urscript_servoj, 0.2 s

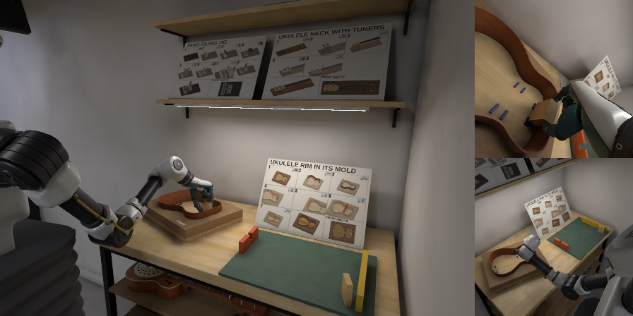R joints 35 -3 80 -34 -78 21, 603 -304 977, 1 -27 -96, 87 -47 14, 29, tips 15 16 124, 15 77 125, 6 45 63, -10 43 56, -22 42 51. Torso joints 394. Base. Camera -400 -747 1414, 93 29 -21, 29 -96 0
servoj([0.6122, -0.0508, 1.3946, -0.5862, -1.3674, 0.3732])
rq_move(177)
set_thumb([0.015, 0.016, 0.124])
set_index([0.015, 0.077, 0.125])
set_middle([0.006, 0.045, 0.063])
set_ring([-0.010, 0.043, 0.056])
set_little([-0.022, 0.042, 0.051])
set_torso([0.394])
set_base([0.000, 0.000, 0.0000])

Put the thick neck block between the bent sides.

servoj([0.6017, -0.0366, 1.4077, -0.5714, -1.3682, 0.3697])
rq_move(217)
set_thumb([0.016, 0.025, 0.123])
set_index([0.016, 0.069, 0.124])
set_middle([0.006, 0.044, 0.063])
set_ring([-0.011, 0.042, 0.056])
set_base([0.000, 0.000, 0.0001])
